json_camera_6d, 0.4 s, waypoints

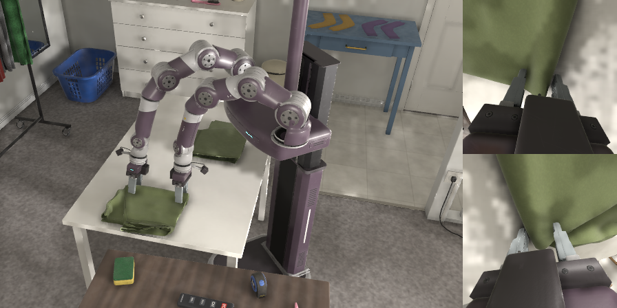R -396 135 1903, -19 87 46, -24 41 -88, 47. L -202 170 1867, -9 90 44, 25 -41 88, 47. Base. Camera 1264, 3 -81 -59
{"right": {"position": [-0.396, 0.135, 1.903], "rotation": [0.952, 0.275, -0.132, -0.240, 0.409, -0.881], "gripper": 0.047}, "left": {"position": [-0.202, 0.170, 1.867], "rotation": [-0.965, -0.184, 0.186, 0.247, -0.406, 0.880], "gripper": 0.047}, "base": [0.000, 0.000, 0.000]}

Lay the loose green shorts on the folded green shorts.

{"right": {"position": [-0.396, 0.139, 1.905], "rotation": [0.952, 0.276, -0.132, -0.240, 0.409, -0.880], "gripper": 0.044}, "left": {"position": [-0.202, 0.173, 1.869], "rotation": [-0.965, -0.184, 0.186, 0.247, -0.407, 0.879], "gripper": 0.043}, "base": [0.000, 0.000, 0.000]}
